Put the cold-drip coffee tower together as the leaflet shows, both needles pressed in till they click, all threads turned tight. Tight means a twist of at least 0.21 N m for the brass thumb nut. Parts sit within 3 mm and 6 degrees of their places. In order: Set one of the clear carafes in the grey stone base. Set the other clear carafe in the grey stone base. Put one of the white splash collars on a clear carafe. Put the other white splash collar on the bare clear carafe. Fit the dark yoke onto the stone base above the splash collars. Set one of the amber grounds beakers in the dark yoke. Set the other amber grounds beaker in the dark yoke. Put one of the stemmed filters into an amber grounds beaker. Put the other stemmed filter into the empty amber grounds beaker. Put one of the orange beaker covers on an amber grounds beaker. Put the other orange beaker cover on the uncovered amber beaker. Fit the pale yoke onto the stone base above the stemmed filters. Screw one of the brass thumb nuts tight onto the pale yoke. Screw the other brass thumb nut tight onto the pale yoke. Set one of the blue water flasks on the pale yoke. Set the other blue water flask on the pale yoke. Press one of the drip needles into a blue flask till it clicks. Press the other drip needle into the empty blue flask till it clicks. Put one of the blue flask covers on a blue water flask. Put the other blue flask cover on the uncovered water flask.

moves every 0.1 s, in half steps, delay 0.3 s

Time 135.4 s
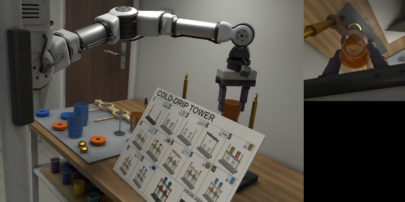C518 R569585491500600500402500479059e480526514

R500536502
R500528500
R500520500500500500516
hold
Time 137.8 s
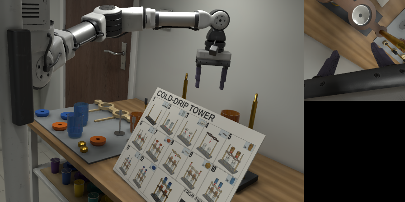C518 R556579531500600500400500502075e467527523

R414538566500516500500
R407540557500514500500
R404538551500514500500
R399536542500514500500
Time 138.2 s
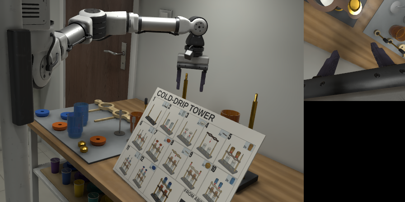C518 R541587548500600500401500513075e454531529

R396534535500512500500
R393536527500510500500
R396536521500508500500e403518498
R409542517500508500500e418524496
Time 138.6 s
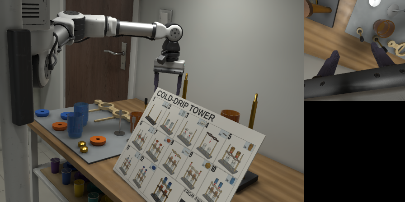C518 R521595558500600500403500523075e435534533

R425546513500506502500e436526495
R456544508500504502500
R481538503
R498522500500502500500
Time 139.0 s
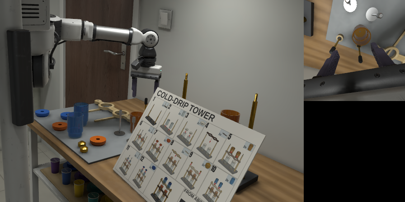C518 R501603562501600500404500529075e416538533

R500508500
hold
hold
R500516500
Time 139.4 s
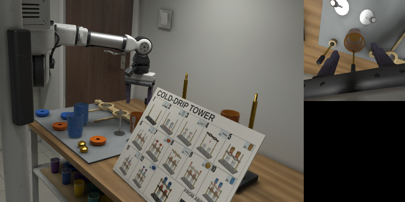C518 R497610563500600500405500531075e411542533

R500532500
R500548500
R500552500
R500552500
R500548500
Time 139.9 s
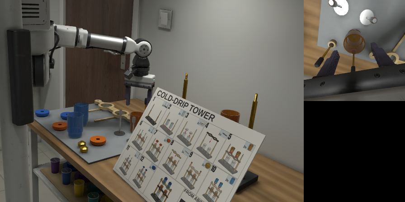C518 R497613563500600500405500531075e411543533

R500536500
R500526500
R500514500
hold
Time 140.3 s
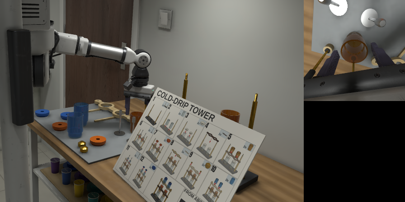C518 R497623563500600500405500531075e412548534

hold
R500498500500500500476
hold
hold
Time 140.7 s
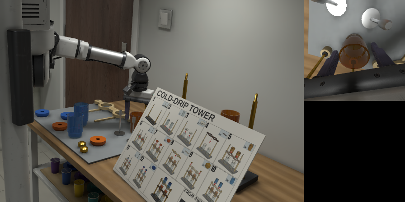C518 R497627563500600500405500531075e412550534

hold
hold
hold
hold
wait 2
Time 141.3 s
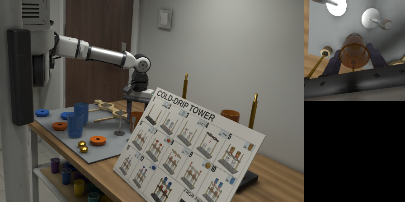C518 R497627563500600500405500531058e412550534

R500500502500500500490
hold
R500500500
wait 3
R500484500
R500464500
R500434498500498500500
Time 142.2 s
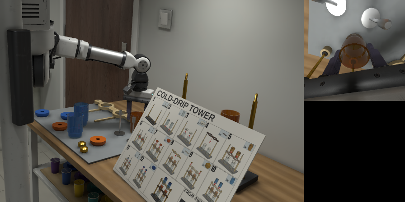C518 R497627563500600500405500531058e412550534

R503414496
R505396495500498500500
R507390493500496500500
R510386489
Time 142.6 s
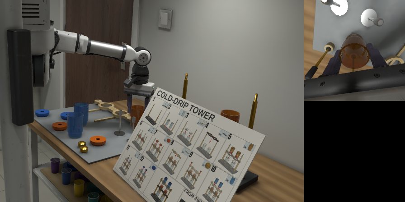C518 R497617563500600500405500531058e411546534

R514388486500496502500
R519388483498496502500
R523390479498496500500
R530394472500496500500
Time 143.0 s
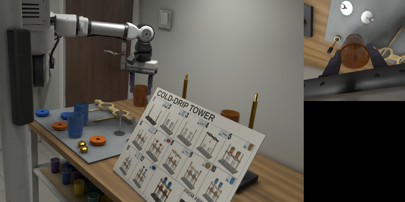C518 R498594561500600501404500529058e411535532

R535398467500494500500
R540404461500492500500
R547412456500492500500
R554420449500494500500e552462487
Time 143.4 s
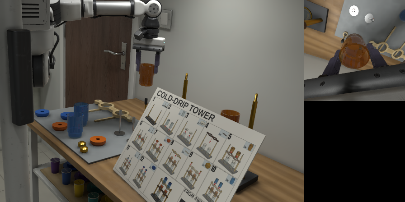C518 R504572556500600500403500525058e416523530

R561426442500494500500e561466487
R568436435500492500500
R575448432500492500500
R579460429500492500500
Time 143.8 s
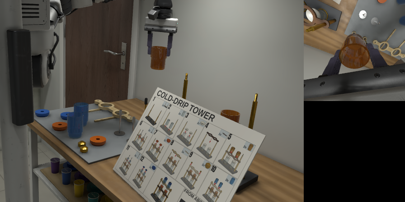C518 R514554547500600500402500520058e425514528

R582474425500492500500
R580498425500492500500
R577522428500492500500
R566554439500494500500
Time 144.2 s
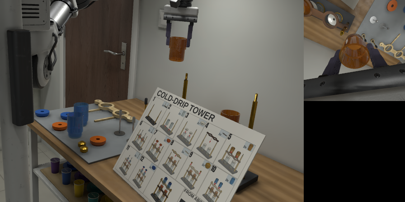C518 R529544532500600500401500514058e439507524

R554578451500494500500
R537598467498494498500
R526606477498496498500
R514606488500496498500
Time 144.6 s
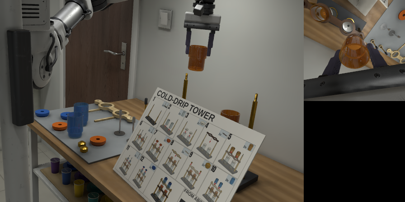C518 R544550518499600501400499509058e453507520

R507596493
R503572496500498500500
R500548500
R500522500
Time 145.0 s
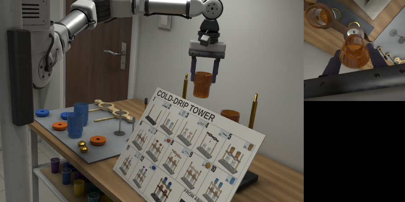C518 R549572514500600500400500506058e458516523

R500508500
hold
hold
R500506502
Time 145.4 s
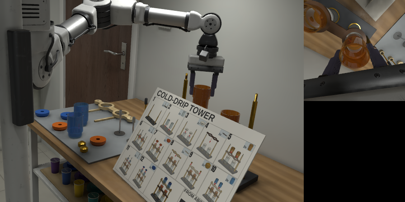C518 R549581513500600500400500506058e458520524

R502512502
R502516502
R500514500
R500512500
R500512500
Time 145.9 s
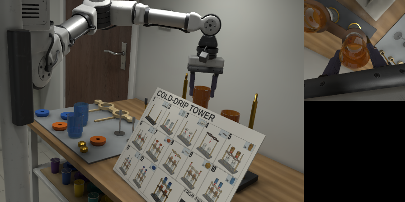C518 R549582514500600500400500506058e458521525

R500508500
hold
hold
hold
